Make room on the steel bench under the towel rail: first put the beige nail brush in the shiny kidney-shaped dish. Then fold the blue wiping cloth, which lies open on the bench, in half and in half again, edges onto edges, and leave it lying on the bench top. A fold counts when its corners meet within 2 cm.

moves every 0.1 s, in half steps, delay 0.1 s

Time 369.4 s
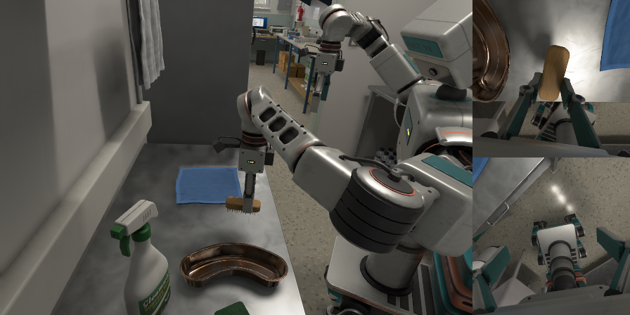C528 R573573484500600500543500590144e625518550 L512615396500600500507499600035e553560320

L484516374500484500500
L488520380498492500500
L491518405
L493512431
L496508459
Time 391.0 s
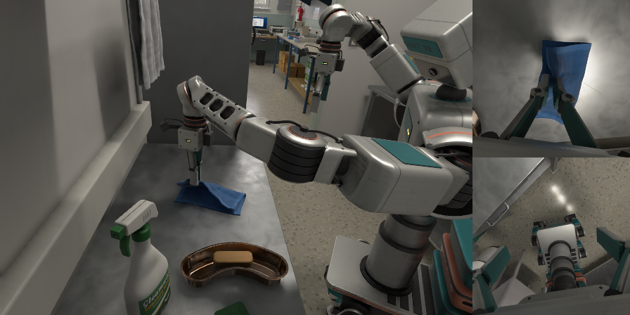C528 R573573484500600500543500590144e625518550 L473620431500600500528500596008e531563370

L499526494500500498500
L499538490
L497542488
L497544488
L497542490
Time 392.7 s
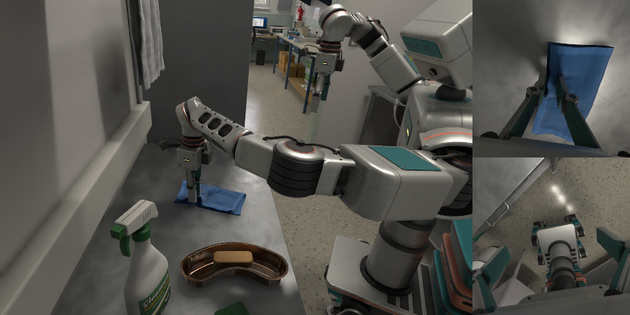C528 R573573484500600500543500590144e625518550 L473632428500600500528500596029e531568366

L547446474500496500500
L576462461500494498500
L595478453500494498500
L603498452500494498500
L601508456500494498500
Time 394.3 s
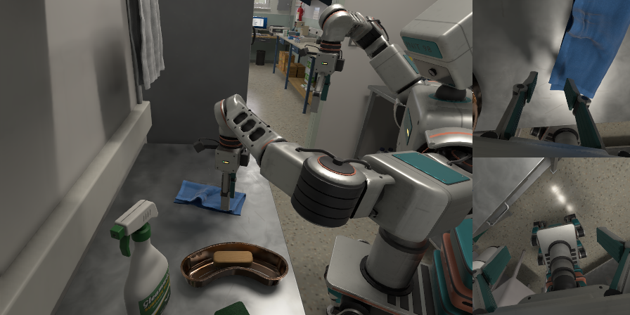C528 R573573484500600500543500590144e625518550 L499626416500600501524499597050e539564341

L500500500500598500500
L500500500500618500496
L500500500500630502500
L500500500500634502497
L500500500500632502500
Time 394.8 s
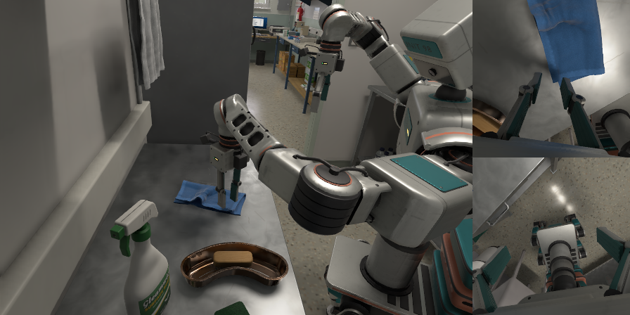C528 R573573484500600500543500590144e625518550 L499626416500600501584500554034e538569341

L500502502498610500500
L504504504498576500500
L507506511498548500497
L513510515500536500500
L516512520500536500500
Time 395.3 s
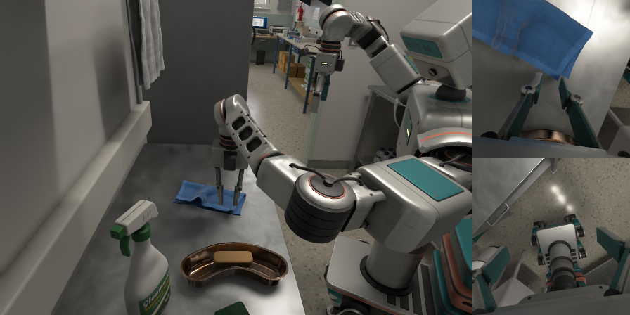C528 R573573484500600500543500590144e625518550 L500626417500600500600500492030e537573343

L518514522500540500500
L516514522500540500497
L516516522500538500500
L512520517500530500500
L509526511500520500500
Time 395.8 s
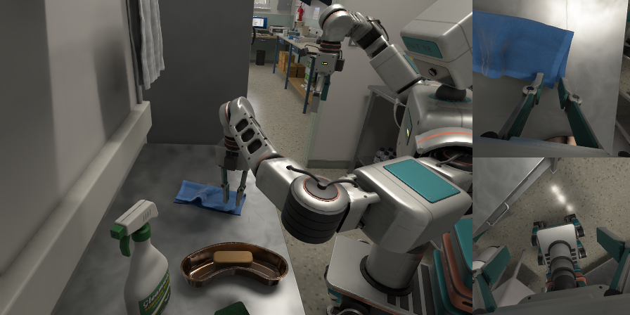C528 R573573484500600500543500590144e625518550 L503629421500600500595500468027e536576345

L506530505
L502532502
L500526502500500500491
L496516502
L494506503500500500483
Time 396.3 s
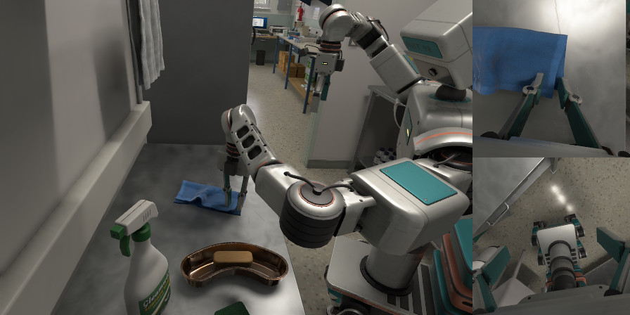C528 R573573484500600500543500590144e625518550 L504635423500600500592500460027e536579346

L492502503
L492502503500500500494
L492500503500500500494
L492500503
hold
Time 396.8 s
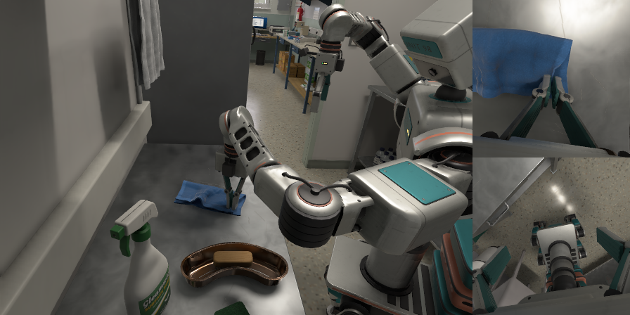C528 R573573484500600500543500590144e625518550 L502636423500600500592500460004e535580347

L498498502
L500494500500500500490
L504488500500496500500
L508480501500490500500
L512480501500480500500
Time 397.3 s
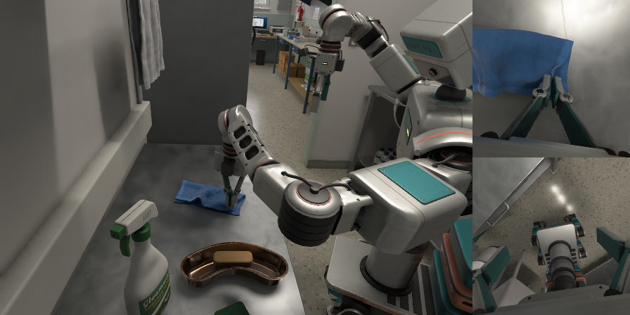C528 R573573484500600500543500590144e625518550 L502634424500600500592500461003e535579347

L516484502500472500500
L518494502500470500500
L518504502500472500500
L514510501500480498500
hold
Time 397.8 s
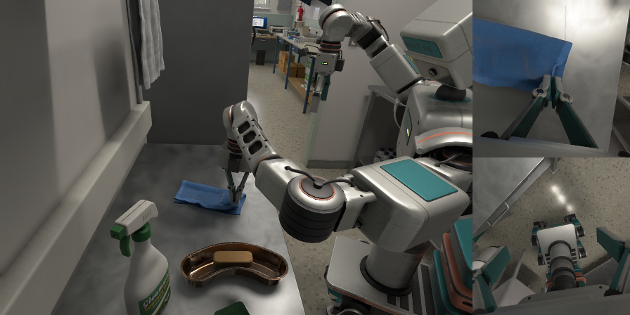C528 R573573484500600500543500590144e625518550 L505632424500600500597500476003e535577346

hold
L500502500500498500500
hold
hold
L500502498
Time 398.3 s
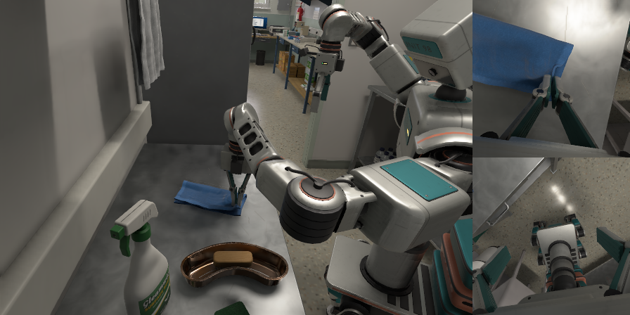C528 R573573484500600500543500590144e625518550 L506633424501600500598499481003e536577346

L500502496500498502525
hold
L498500496
hold
hold
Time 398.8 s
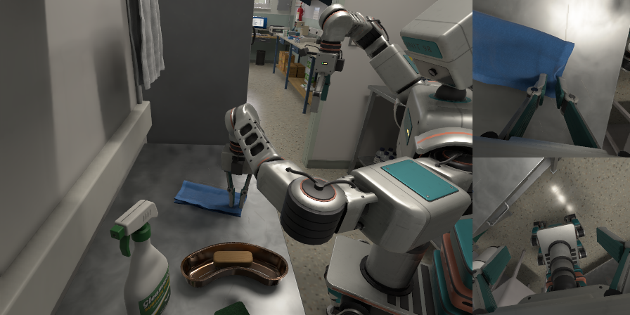C528 R573573484500600500543500590144e625518550 L506633424500600500598500482028e536577345

L500500500
L502498500500500500516
L508486503500502500500
L512470505500504500500
L513464511500508500496
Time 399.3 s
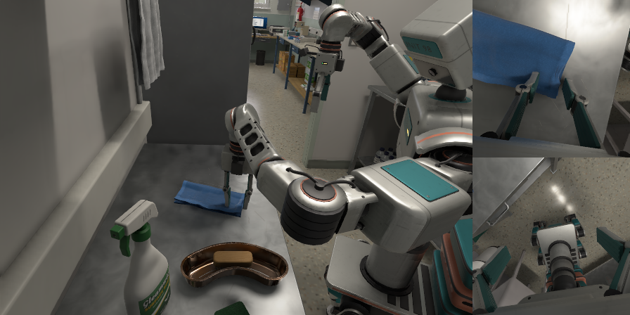C528 R573573484500600500543500590144e625518550 L506633424500600500598500482044e536577345

L513466515500510500500
L509480513
L503490506
hold
hold
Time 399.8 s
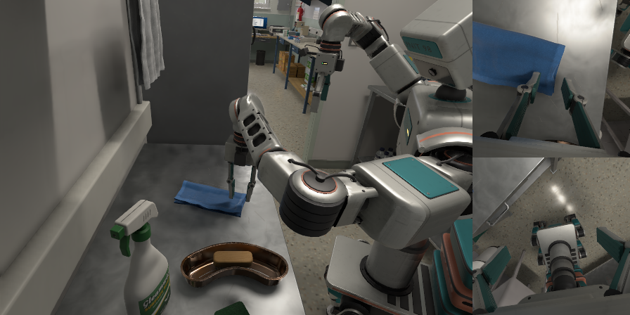C528 R573573484500600500543500590144e625518550 L508627426499600500597500477040e535573347

hold
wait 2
L500516504500498500500
L499532508
L499544508
L497544506500498500500
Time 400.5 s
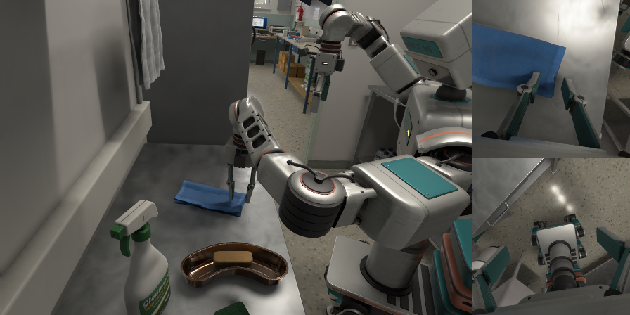C528 R573573484500600500543500590144e625518550 L508630426500600500598500478040e535574347

L500540502
L500534502500498500487
L498524500
L494512501500500500474
L494512501
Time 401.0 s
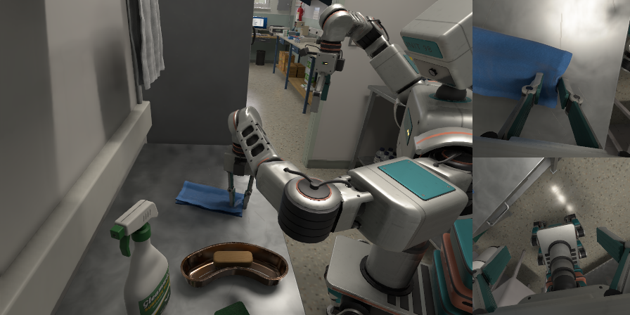C528 R573573484500600500543500590144e625518550 L508636427499600500598501479022e535578348

L494510501500500498492
L492508501500500498493
L494508501500500498495
L494508499498500498495
L496508500498500498495
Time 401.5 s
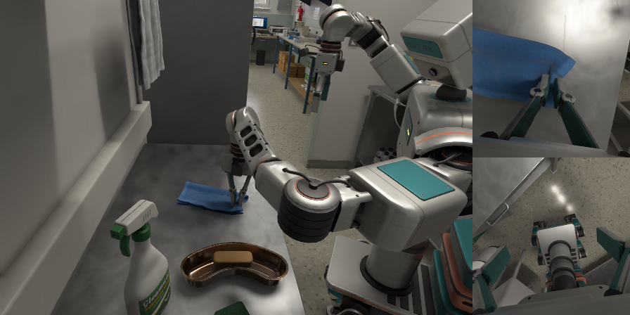C528 R573573484500600500543500590144e625518550 L506637428499600500598501479009e535579348

L498504498
L496498500500500500500
L486482501
L474464503
L457442508
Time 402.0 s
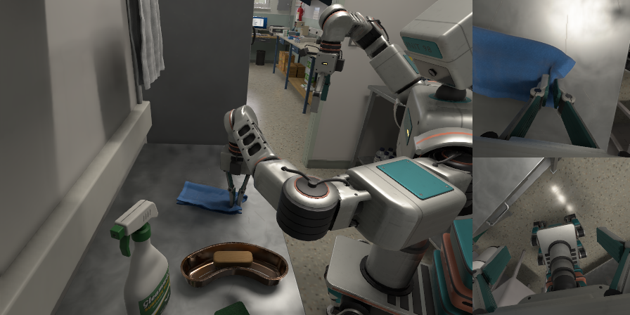C528 R573573484500600500543500590144e625518550 L504635428500600500598500479009e534577350

L445432513
L432432515
L422438518
L416450518
L414464520
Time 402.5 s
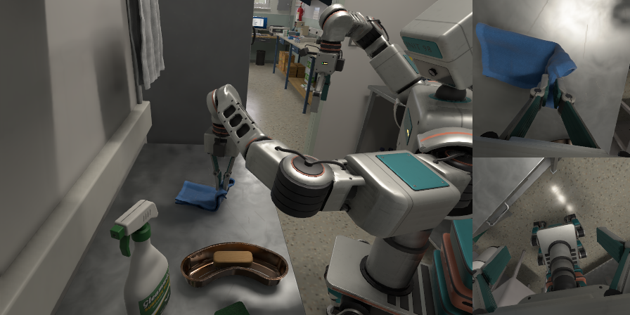C528 R573573484500600500543500590144e625518550 L490621431501600500598499479009e532571359

L416480518
L424496517
L436508514
L449514511
L467512507
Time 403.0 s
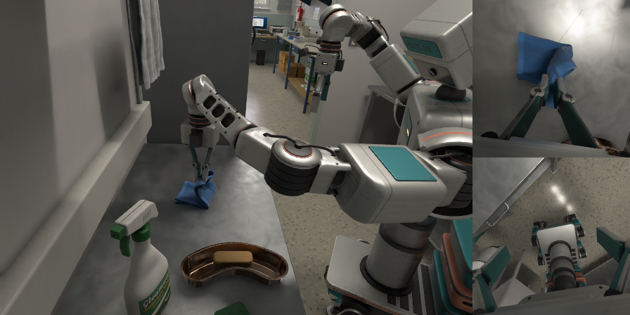C528 R573573484500600500543500590144e625518550 L476619434501600500598499479009e530570370

hold
hold
hold
L500502500
hold
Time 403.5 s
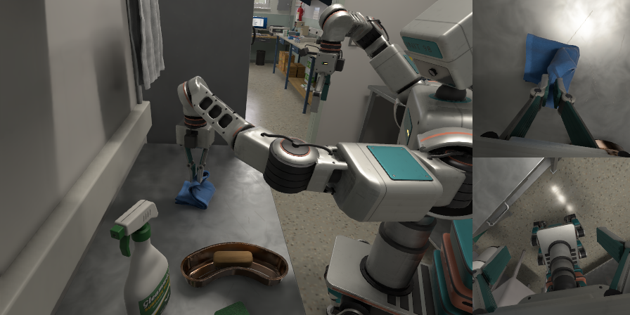C528 R573573484500600500543500590144e625518550 L473621435500600500598500479009e530571374

hold
L491512507500502500500
L485526515
L476542518
L475548514
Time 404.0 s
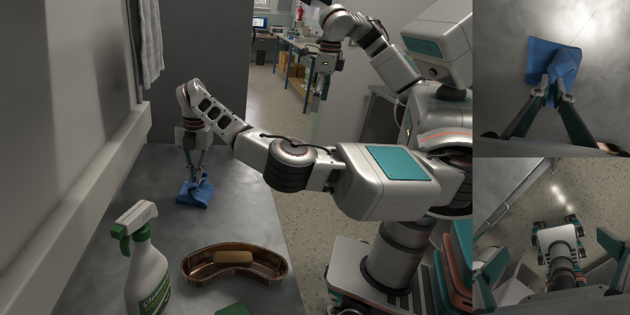C528 R573573484500600500543500590144e625518550 L472623436500600500598500478009e530572376

L477546508
L483540504
L490528503
hold
hold
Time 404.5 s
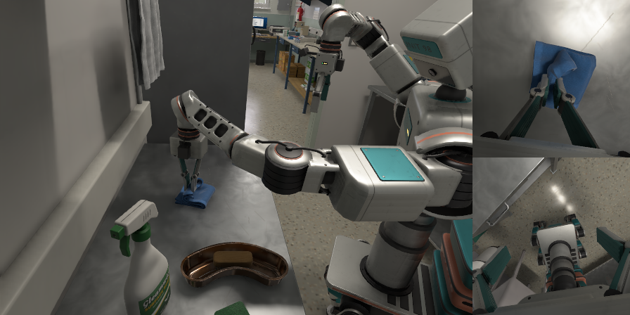C528 R573573484500600500543500590144e625518550 L468631437500600500598500478009e529577381

hold
hold
L502502498502502500521
L502500498502502500540
L498488500502502500540
L492476501500500500540
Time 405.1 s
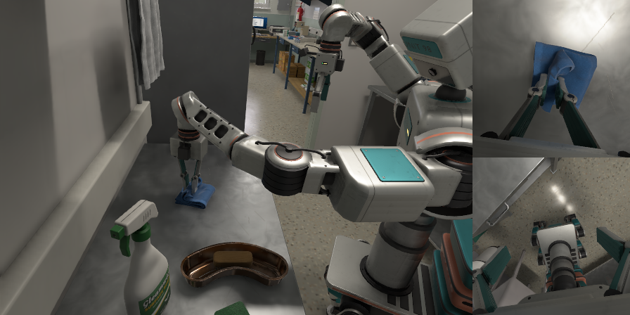C528 R573573484500600500543500590144e625518550 L468632437500600500597500477033e529577380

L490468503500500500525
L494470501
L496480502
hold
hold
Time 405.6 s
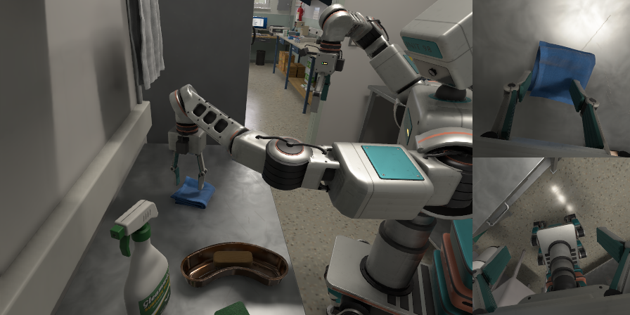C528 R573573484500600500543500590144e625518550 L467626438500600501597500477070e529574382

hold
hold
hold
L507480493500500500512
L514460485500500500539
L532440465
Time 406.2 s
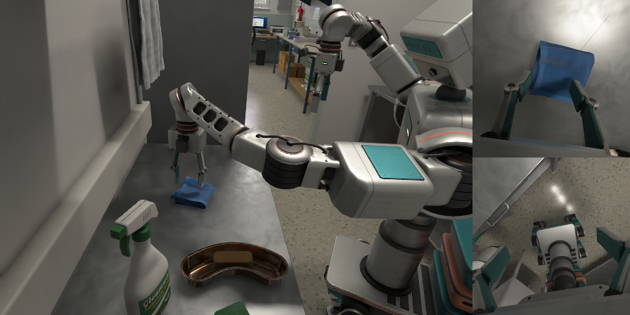C528 R573573485500600500543500590144e625518550 L467625437500600500597500477070e529574382

L549434447500500498540
L563440430498500498540
L568454424498500498532
L559468435
L545478450
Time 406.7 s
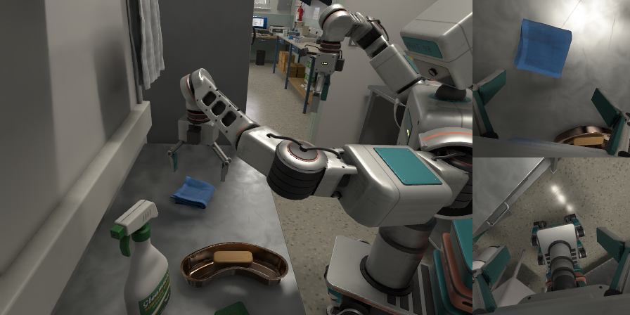C528 R573573484500600500543500590144e625518550 L478613426499600500597501477144e531568365

L527488470
hold
hold
hold
hold
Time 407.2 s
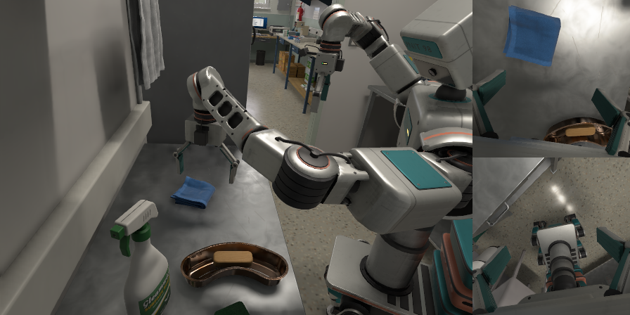C528 R573573484500600500543500590144e625518550 L482611421500600500597500477144e533567356

L481504512500506500477
L459512524500512500460
L428520541500522500460
L409530551500526500460
L402544555500526500460
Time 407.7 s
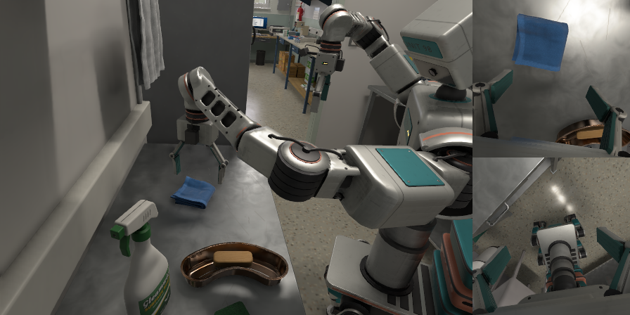C528 R573573484500600500543500590144e625518550 L475613425501600500595499469114e531568363

L411554552500522502460
L434558540500514502466
L455550526
L475532512
hold
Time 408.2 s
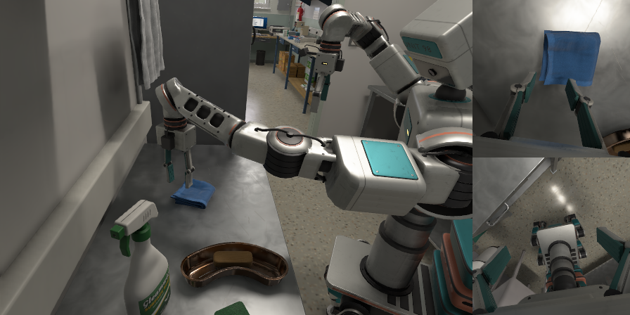C528 R573573484500600500543500590144e625518550 L460623433502600500591498458055e530572392

hold
L498502502
hold
hold
L498516502500500502478
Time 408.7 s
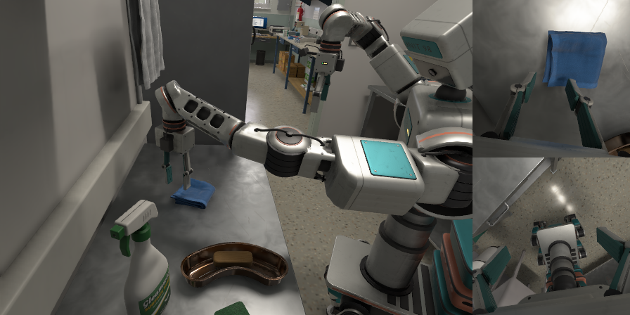C528 R573573484500600500543500590144e625518550 L459624434501600500591499458055e530572392

L496530502
L496540500
L496538500
L498532500
L500528500500500502489
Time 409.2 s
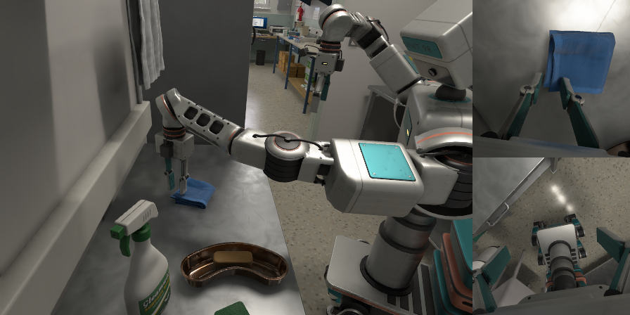C528 R573573484500600500543500590144e625518550 L458631434500600500591500458033e530576391

L504520498
L506512497500500500488
L509504495
L511502495500500500494
L511500495500500500494
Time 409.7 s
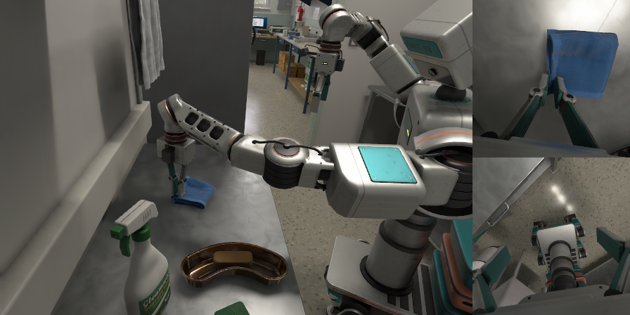C528 R573573484500600500543500590144e625518550 L459633433499600500591500458004e530578387

L509500495
L506500497
hold
L502498500
L500492500
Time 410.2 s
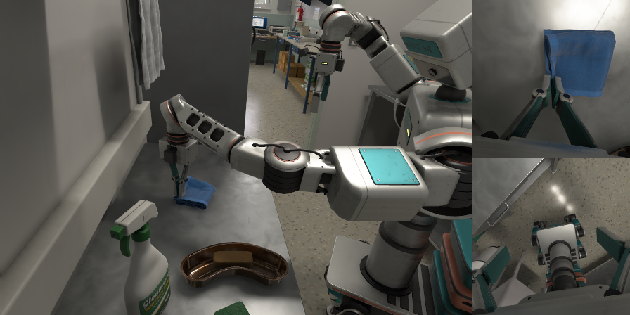C528 R573573484500600500543500590144e625518550 L461633433499600500591501458003e529579385

L504482498500496500500
L510474497500494500500
L517470496500488500500
L518472496500486500500
L514486497500484500500
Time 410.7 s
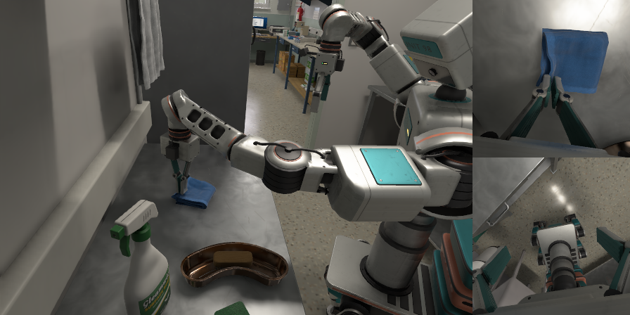C528 R573573484500600500543500590144e625518550 L462629432499600500593501462003e529577383

L508504497500484500500
L502518498500488498500
L498524500
L496518500
hold
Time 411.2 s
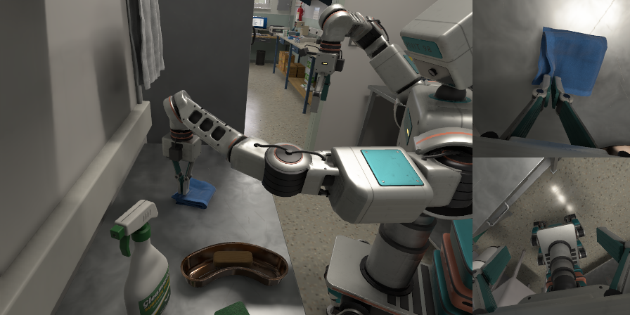C528 R573573484500600500543500590144e625518550 L463630432500600500596500470003e529578380

L498504500
hold
hold
hold
L496500502500508500500
L490500503500514500500
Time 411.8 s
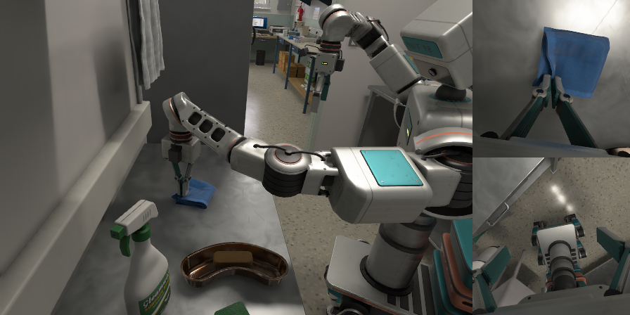C528 R573573484500600500543500590144e625518550 L463631432500600500595500470003e529578381

L487502505500520500500
L489502505500520500524
L492498503500516500500
L494490503500508500536
L489486505
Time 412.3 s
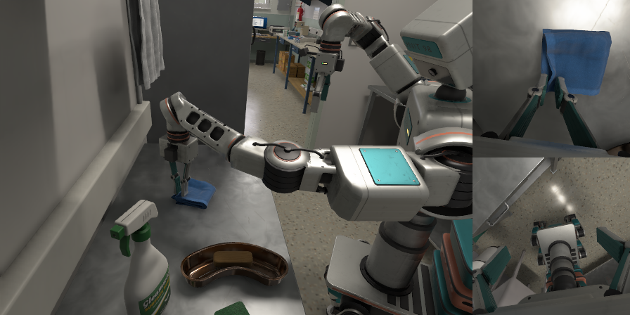C528 R573573484500600500543500590144e625518550 L461631433500600500591500458037e529578385

L487486507
L489500507
L494516503
L496528500
L498530498500500502486
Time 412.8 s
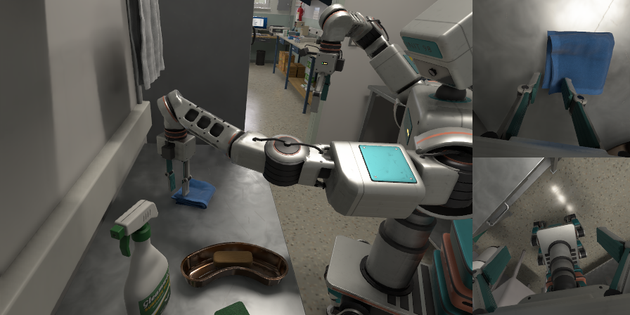C528 R573573484500600500543500590144e625518550 L459632434500600500591500458039e530578389

L502520498
L508512497500500500474
L511506495
L511504495500500500490e498498478
L511502495500500500493
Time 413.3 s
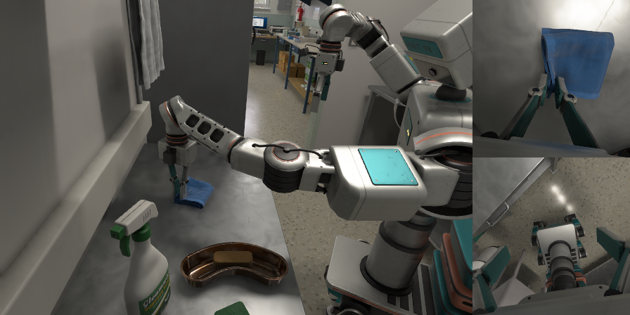C528 R573573484500600500543500590144e625518550 L460634433500600500591500458012e530579386

L511500495500500500494
hold
hold
L502498500
L502490500
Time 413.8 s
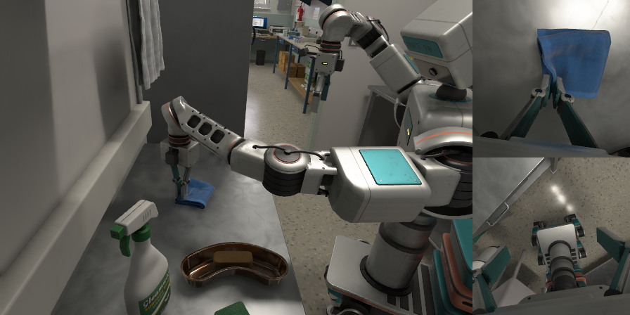C528 R573573484500600500543500590144e625518550 L462634432500600500591500458006e529579383

L506478499500498500500
L510466497500494500500
L517458496500492500500
L521456494500488500500
L525456492500488500500
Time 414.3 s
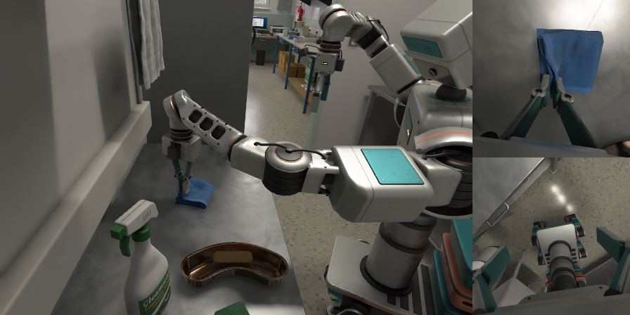C528 R573573484500600500543500590144e625518550 L464629432499600500592501461006e529577381

L529458493500488500500
L531466491500488498500
L531474493500488498500
L523484494
hold
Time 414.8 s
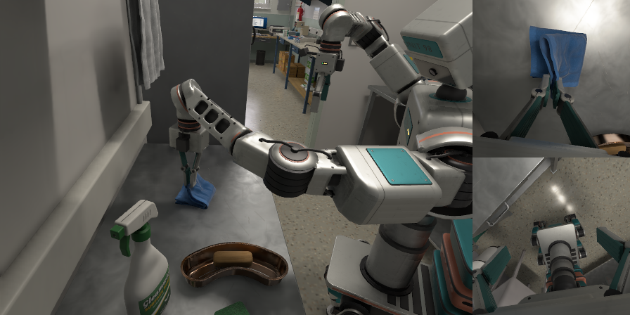C528 R573573484500600500543500590144e625518550 L470621430499600500595501469006e530573374

hold
hold
hold
hold
L490512501
L482526502
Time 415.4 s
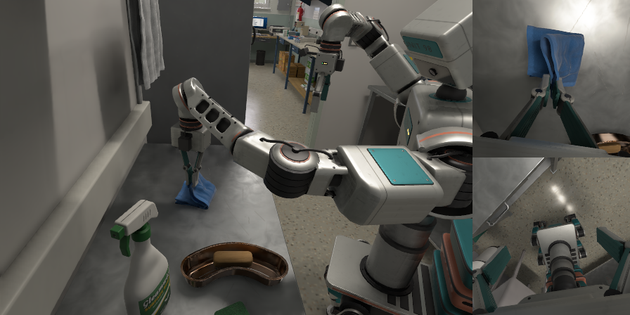C528 R573573484500600500543500590144e625518550 L470621430500600500596500470006e530573373

L475540506
L475544506
L480542504500500500500
L486538503
L492528501
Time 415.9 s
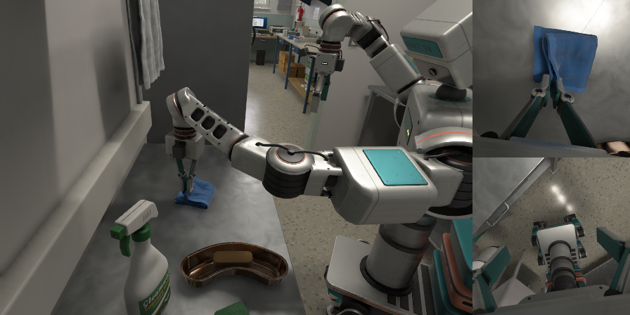C528 R573573484500600500543500590144e625518550 L466628431500600500596500470006e529576377

hold
hold
hold
L500490498500494500500
L499484494500488500500
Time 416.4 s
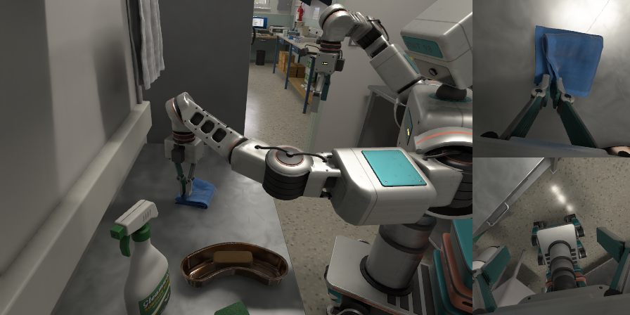C528 R573573484500600500543500590144e625518550 L466631431500600500596500471006e529578378

L497484494500482500500
L495494493500482500500
L494508495500486500500
L496516498500490500524
L498514500
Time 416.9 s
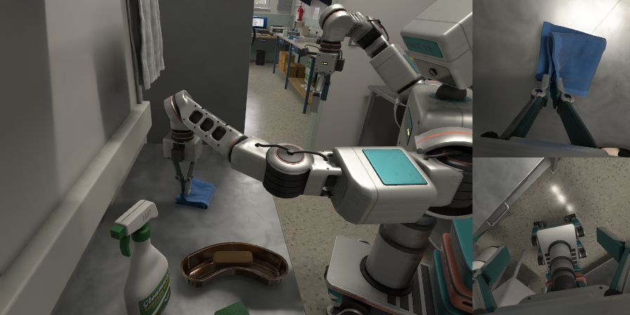C528 R573573484500600500543500590144e625518550 L465630430500600500598500481006e529577377

L500508500
hold
L500498500500500500537
L496480502
L492454501500500500540
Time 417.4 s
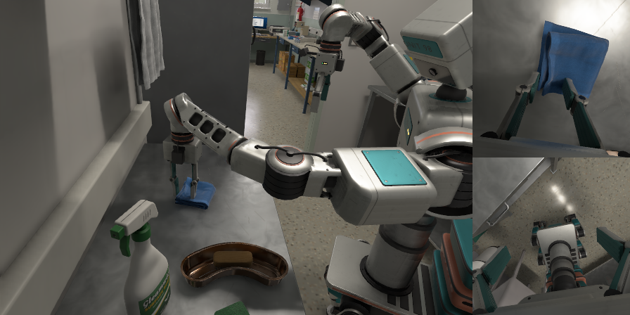C528 R573573484500600500543500590144e625518550 L465631430500600500598500482056e529578377

L498422498500500500539
L507398491500500500540
L516388481500500500533
L522390476500500500524
L522410478
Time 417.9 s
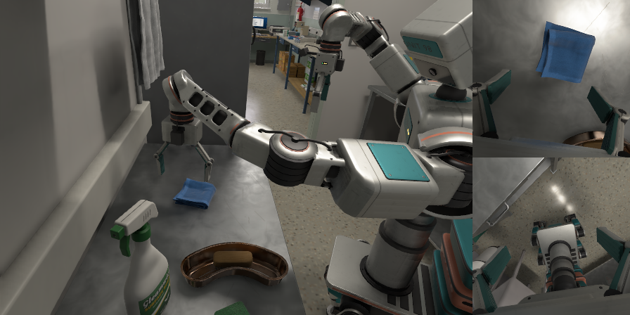C528 R573573484500600500543500590144e625518550 L465613428500600500598500482137e530569378

L518434484
L509464489
hold
hold
hold
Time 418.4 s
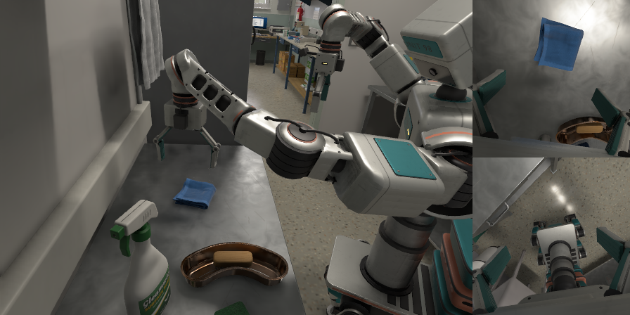C528 R573573484500600500543500590144e625518550 L468603426500600500598500482143e531562375

hold
L497514508500504500485
L495532514500506500460
L490558523500510500460
L485576529500512500460
L483582530500512500462
